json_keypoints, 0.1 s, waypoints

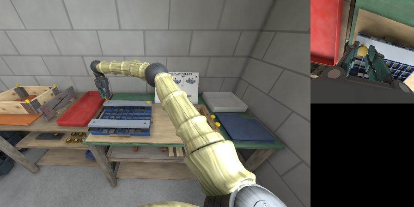R 996 -103 167, 0 1 -100, -55 -84 -1, 27. Base. Head -31 35. Camera 126 -46 627, 70 -42 -57, -52 -86 0
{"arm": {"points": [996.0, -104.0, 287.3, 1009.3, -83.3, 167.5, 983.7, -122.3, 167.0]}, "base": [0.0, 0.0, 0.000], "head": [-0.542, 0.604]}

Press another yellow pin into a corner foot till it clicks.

{"arm": {"points": [996.0, -103.7, 264.2, 1006.7, -87.4, 144.4, 986.5, -118.6, 144.1]}, "base": [0.2, 0.0, 0.000], "head": [-0.525, 0.606]}
